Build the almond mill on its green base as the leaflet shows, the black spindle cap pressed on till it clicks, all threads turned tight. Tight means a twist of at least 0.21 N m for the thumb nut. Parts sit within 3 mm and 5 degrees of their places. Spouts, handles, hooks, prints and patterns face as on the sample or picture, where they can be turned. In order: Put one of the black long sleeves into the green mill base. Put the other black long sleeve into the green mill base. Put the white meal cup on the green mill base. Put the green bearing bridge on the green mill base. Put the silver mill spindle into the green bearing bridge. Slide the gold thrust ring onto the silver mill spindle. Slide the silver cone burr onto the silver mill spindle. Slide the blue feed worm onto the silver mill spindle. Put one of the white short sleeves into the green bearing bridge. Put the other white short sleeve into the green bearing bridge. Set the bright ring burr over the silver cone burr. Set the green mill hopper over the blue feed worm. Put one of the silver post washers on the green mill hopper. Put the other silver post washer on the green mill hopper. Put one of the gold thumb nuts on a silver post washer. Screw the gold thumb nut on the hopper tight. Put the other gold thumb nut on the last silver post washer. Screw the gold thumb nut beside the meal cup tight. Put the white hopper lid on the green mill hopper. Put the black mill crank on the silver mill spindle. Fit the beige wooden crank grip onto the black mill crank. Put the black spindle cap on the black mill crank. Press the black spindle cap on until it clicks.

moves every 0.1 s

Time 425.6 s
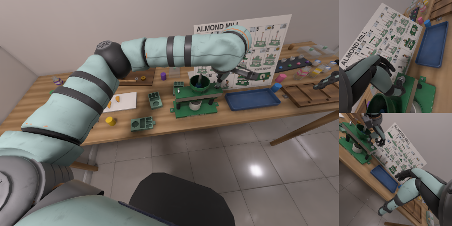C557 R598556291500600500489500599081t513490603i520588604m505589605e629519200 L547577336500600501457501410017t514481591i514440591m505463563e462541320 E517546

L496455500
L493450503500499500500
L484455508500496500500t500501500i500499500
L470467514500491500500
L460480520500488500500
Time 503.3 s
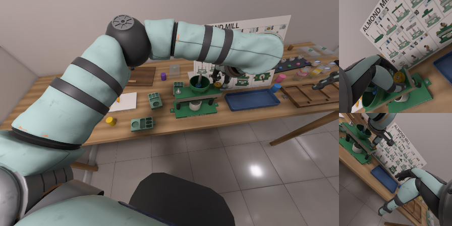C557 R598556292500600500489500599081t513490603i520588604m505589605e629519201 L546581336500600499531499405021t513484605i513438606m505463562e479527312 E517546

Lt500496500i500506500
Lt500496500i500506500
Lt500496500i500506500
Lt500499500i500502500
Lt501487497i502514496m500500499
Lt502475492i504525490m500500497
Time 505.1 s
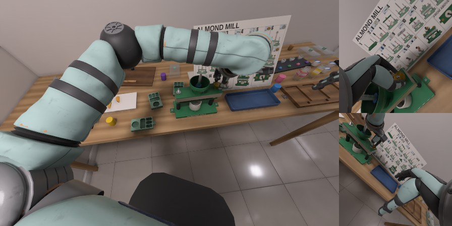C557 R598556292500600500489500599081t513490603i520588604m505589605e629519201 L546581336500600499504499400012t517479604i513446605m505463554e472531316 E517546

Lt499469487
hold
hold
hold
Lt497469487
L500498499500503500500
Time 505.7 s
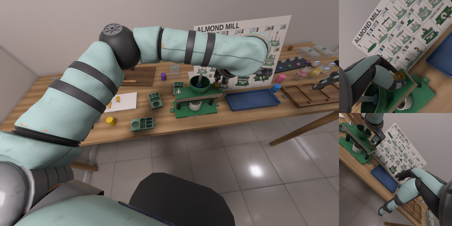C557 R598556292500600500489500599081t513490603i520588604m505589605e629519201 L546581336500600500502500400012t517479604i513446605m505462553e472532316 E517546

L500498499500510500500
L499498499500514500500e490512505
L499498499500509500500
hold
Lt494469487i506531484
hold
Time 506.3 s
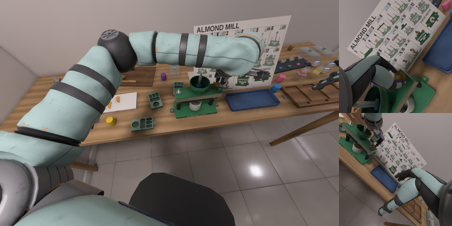C557 R598556292500600500489500599081t513490603i520588604m505589605e629519200 L546581336500600500488500401012t518479604i513446605m505462553e469535318 E517546

hold
Lt495473490i505527487
Lt497488497i502512496
Lt500501500i500499500
Lt500501500i500499500
Lt499502500i500499500
Lt499502500i500499500
Lt499504500i500496500
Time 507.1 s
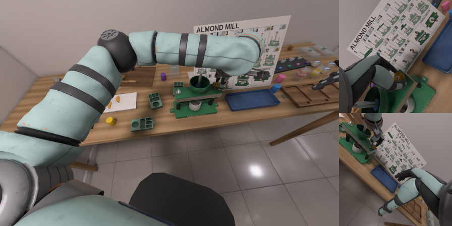C557 R598556292500600500489500599081t513490603i520588604m505589605e629520201 L547581336500600500487500401017t519482604i512442606m505462553e468535318 E517546

Lt497508500i501491500m500501504
Lt496505500m500502506
Lt496503500i501495500m500501507
Lt497500500i500499500m500500505
Lt498500500m500499504
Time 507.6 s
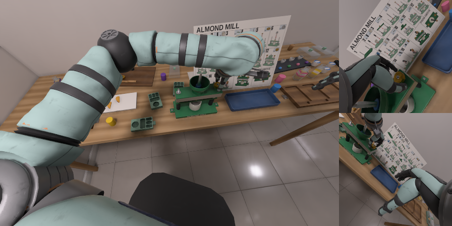C557 R598556292500600500489500599081t513490603i520588604m505589605e629520201 L546581336500600500487500401025t514487604i513434606m505464560e468535318 E517546

hold
Lt499500500
Lm500500501
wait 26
L499488499
L499476499
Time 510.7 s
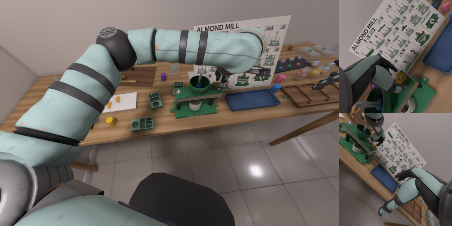C557 R598556292500600500489500599081t513490603i520588604m505589605e629520200 L547578336500600500487500401026t513487604i513435606m505463562e468534318 E517546

L498466499
L497459500t500502500i500498500
L490455503500498500500
L480457507500495500500
L467471514500490500500
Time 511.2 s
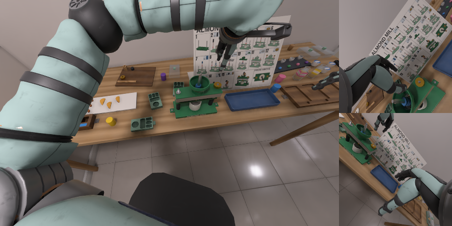C556 R598556292500600500489500599081t513490603i520588604m505589605e629520201 L540557339500600500493500400028t513489604i513433606m505463562e465520316 E517546

L456487520500487500500
L451496522499486500500e467499505
L451498522500485500500
L451499522500485500500
L451499521500485501500
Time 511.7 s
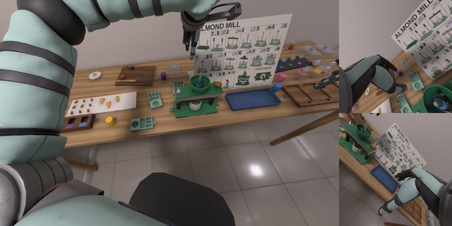C557 R598556291500600500489500599081t513490603i520588604m505589605e629519200 L514554351501600499521499402028t513489604i513433606m505463562e446516316 E517546

L451499521500485501500
L451499521500485501500
L451499522500485500500
L451499522500485500500
L451499521500485501500e478506497
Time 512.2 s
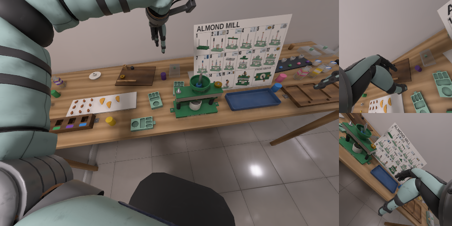C557 R598556291500600500489500599081t513490603i520588604m505589605e629519200 L487555363500600499548499412028t513489604i513433606m505463562e430515314 E517546

L452498521500485501500
L452499521500485500500
L452499521501486500500
L452499521501486501500
L452499521500485501500
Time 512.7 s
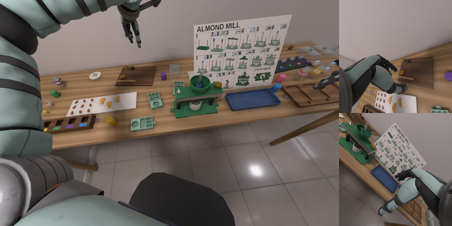C557 R598556291500600500489500599081t513490603i520588604m505589605e629519200 L461555376500600499571499429028t513489604i513433606m505463562e420518312 E517546

L452498522500485500500
L452498522501486500500
L452499521501485501500
L452501520501485501500
L455508520501486500500
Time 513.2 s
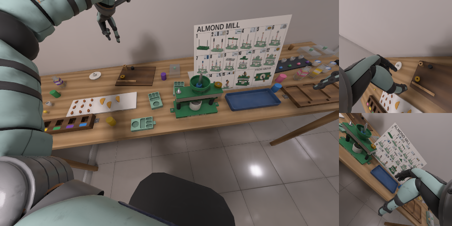C557 R598556291500600500489500599081t513490603i520588604m505589605e629519200 L434556388501600499588499453028t513489604i513433606m505463562e417521312 E517546

L459518518501488500500
L472532512501492501500
L485544507501495501500
L494549503
L499550499
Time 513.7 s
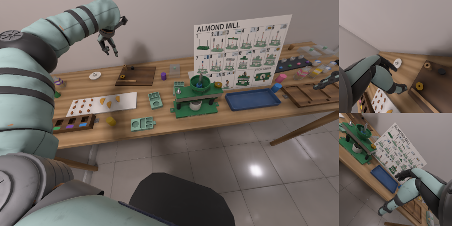C557 R598556291500600500489500599081t513490603i520588604m505589605e629519200 L423578394500600500593500463028t513489604i513433606m505463562e417531314 E517546

L500548498
L500544498500500500500
L500534499
L500522499
L501510498
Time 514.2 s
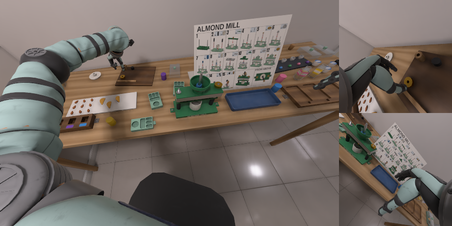C557 R598556291500600500489500599081t513490603i520588604m505589605e629519200 L423598394500600499593500463028t513489604i513433606m505463562e417541315 E517546

L500501498
hold
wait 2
L500499499
hold
hold
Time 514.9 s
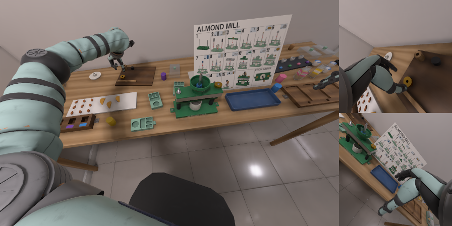C557 R598556291500600500489500599081t513490603i520588604m505589605e629519200 L423598394500600500593500463028t513489604i513433606m505463562e417541316 E517546

hold
hold
hold
L500498498
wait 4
L500507498
L499517497
L498521497501500500500
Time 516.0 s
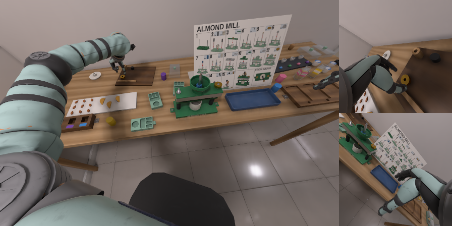C557 R598556291500600500489500599081t513490603i520588604m505589605e629519200 L423603393500600500593500463028t513489604i513433606m505463562e417543316 E517546

L499521498t500497500i500503500
L499517498i500502500
L500510499t500493499i500507499m500500499
L500504499t500496500i500504500m500501500
Lt500497500i500504500m500500499
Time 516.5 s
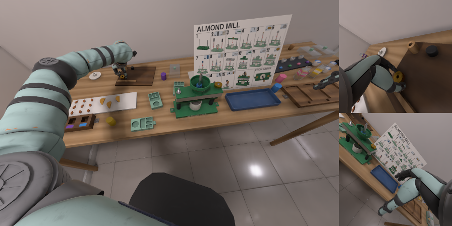C557 R598556291500600500489500599081t513490603i520588604m505589605e629519200 L423611393500600500593500463020t513483604i513438605m505464562e418547316 E517546

Lt500500501i499500500m500500501
Lt500498500i500503500m500499500
Lt500493499i501508499m500500498
Lt499496500i500505500m500500501
Lt500496500i500505500m500500501
Lt500499500i500502500m500500501
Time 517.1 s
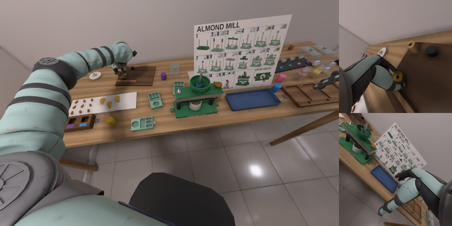C557 R598556291500600500489500599081t513490603i520588604m505589605e629519200 L423610393500600500593500463015t513480605i513442606m505463562e418547316 E517546

Lt501494499i501506499m500500498
Lt501491498i501509498m500500497
hold
Lt501490498i501510497m500500497
Lt501490498
Lm500500497
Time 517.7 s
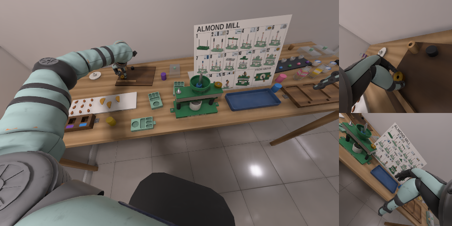C557 R598556291500600500489500599081t513490603i520588604m505589605e629519200 L423610393500600500593500463013t513480604i513444605m505463558e418547316 E517546

hold
L499495498t501486496i501513496m500500497
L500487498t502484496i502514496
L500477499m500500498
L500468499t501484496m500499498
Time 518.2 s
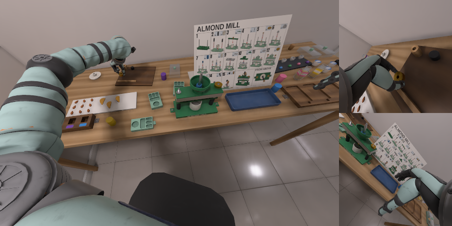C557 R598556291500600500489500599081t513490603i520588604m505589605e629519200 L423604393500600500593500463013t513479604i513444605m505463555e417545315 E517546

L504461496500502500500e498479498
L511457490500507500500
L520462484500511500500
L527476479499515500500
L530486477499518500500
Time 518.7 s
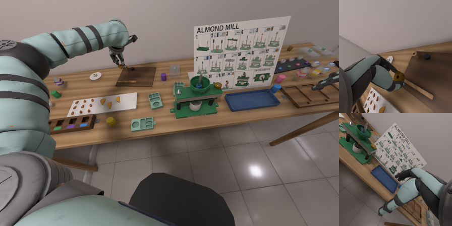C556 R598556292500600500489500599081t513490603i520588604m505589605e629520201 L433587386500600501584500446013t513479604i513444605m505462553e411534312 E517546

L532491476500518500500
L532492476500518500500
L532491476499519500500
L532491476499519499500
L533492476499518499500
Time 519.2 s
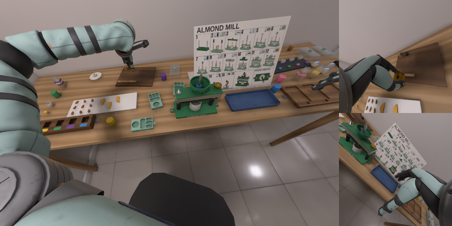C556 R598556292500600500489500599081t513490603i520588604m505589605e629520201 L451583373500600501560501420013t513479604i513444605m505462553e406530308 E517546

L532492476499518500500
L532491476499519500500
L532491476499519499500
L532491476499518499500
L532491476500518499500
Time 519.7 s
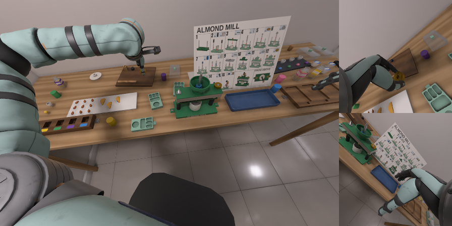C556 R598556292500600500489500599081t513490603i520588604m505589605e629520201 L469578360500600500528500404013t513479604i513444605m505462553e406529308 E517546

L532492477500518500500
L531492477499518500500
L531491476499519499500
L531491476500519499500
L531491477500518500500
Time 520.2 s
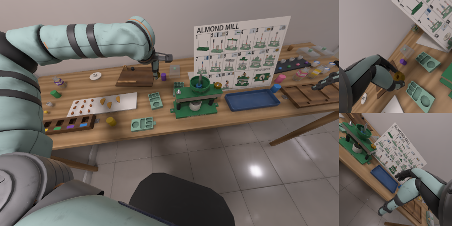C556 R598556292500600500489500599081t513490603i520588604m505589605e629520201 L487574348500600500493500400013t513479604i513444605m505462553e410528310 E517546

L531491477500518500500
L532491476499518499500t502485496m500500499
L531491477499518499500
L529491478500517500500e517497507
L524494481500514500500
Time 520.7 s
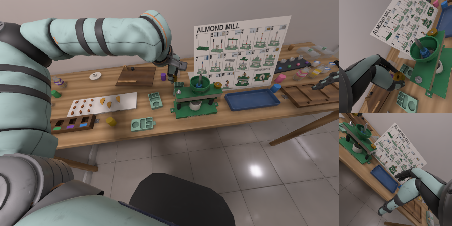C557 R598556292500600500489500599081t513490603i520588604m505589605e629519201 L504570335500600500460500408013t513479604i513444605m505462552e418527314 E517546

L516500487500510499500
L508503492500506499500
hold
hold
L499498499
hold
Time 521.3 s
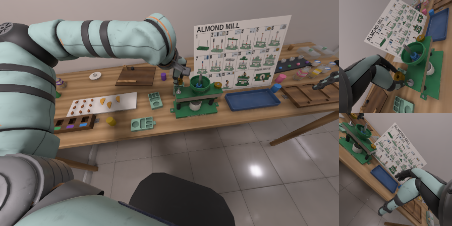C557 R598556292500600500489500599081t513490603i520588604m505589605e629519200 L507571332500600500453500412013t513479604i513444605m505462552e421528315 E517546

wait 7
L499499500
hold
hold
hold
hold
hold
L499500498
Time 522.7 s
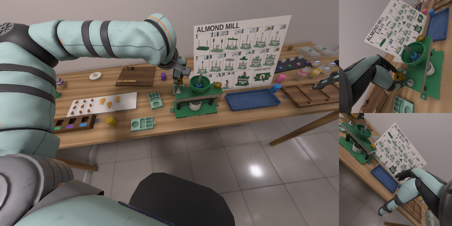C557 R598556292500600500489500599081t513490603i520588604m505589605e629519200 L507571333500600500453500412013t513479604i513444605m505462552e421528315 E517546

L498502497
L498503497
L499503497
L499503497
L499503497
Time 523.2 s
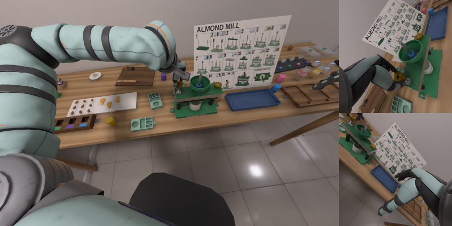C557 R598556292500600500489500599081t513490603i520588604m505589605e629519200 L507574332500600500453500412013t513479604i513444605m505462552e421529315 E517546

L499503497
L499503497
L499503498
L499503499
L499503499
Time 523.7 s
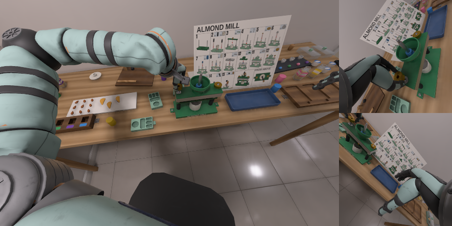C557 R598556292500600500489500599081t513490603i520588604m505589605e629519200 L507577331500600500453500412013t513479604i513444605m505462552e421530316 E517546

L499503499
L499504499
L499504499
L499504499
L499503499
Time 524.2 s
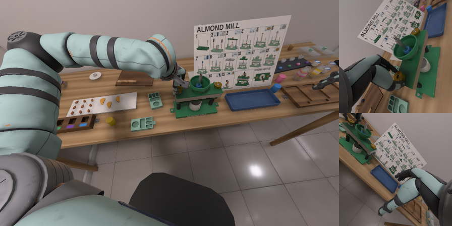C557 R598556292500600500489500599081t513490603i520588604m505589605e629519201 L507579331500600500453500412013t513479604i513444605m505462552e421532316 E517546

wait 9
Lt501487497i501513497
Lt501495499i501505499
Lt500501500i500499500
Lt500501500
Lt500502500i500498500
Lt500502500i500498500
L499499499t500504500i500495500m500500501
Lt500507500i500492500m500501504
Lm500502506
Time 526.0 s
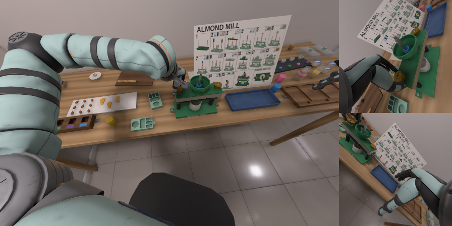C557 R598556292500600500489500599081t513490603i520588604m505589605e629519200 L507580331500600500453500412021t513484605i513438606m505463553e421532316 E517546

Lm500501506
Lm500500505
Lm500499504
L499499499
L497500495m500500502
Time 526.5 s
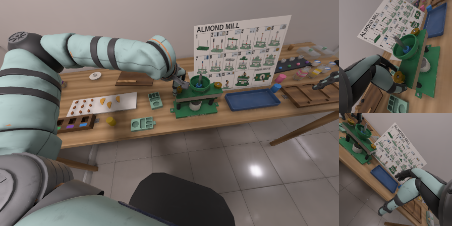C557 R598556292500600500489500599081t513490603i520588604m505589605e629519200 L507580331500600500453500412027t513488605i513434605m505463561e421532316 E517546

L494500491
L498500489
L504499488500500501500
L504499487t499500500
L501499486i500505500
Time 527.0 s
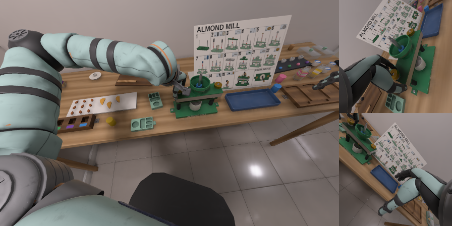C557 R598556292500600500489500599081t513490603i520588604m505589605e629519200 L507580325500600500453500412030t513488605i512428605m505464562e422531316 E517546

L495498486i500507500
L490498488i500509500
L485499492i499511499
L482499498i498511499
L482499506i497511499
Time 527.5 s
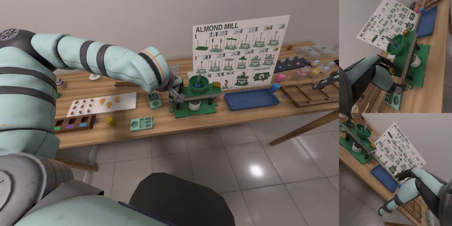C556 R598556292499600500489500599081t513490603i520588604m505589605e628520201 L503580321500600500452500412026t512489605i516437605m505464562e417530315 E517546

L485500512
L492501514i497497500
L499500514i497494500
L505500512i497491501
L509500509i498490501
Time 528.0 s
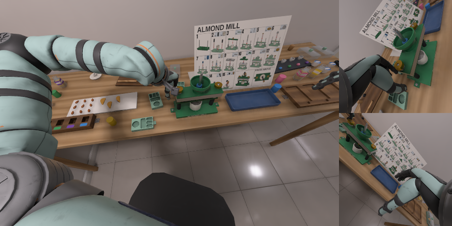C557 R598556292500600500489500599081t513490603i520588604m505589605e629520201 L501580327500600500453500412023t512488605i512441604m505464562e415531314 E517546

L512500505i498490501
L514499500i499492500
L513498494i500496500
L510498490i501499500
L505498487i501501500
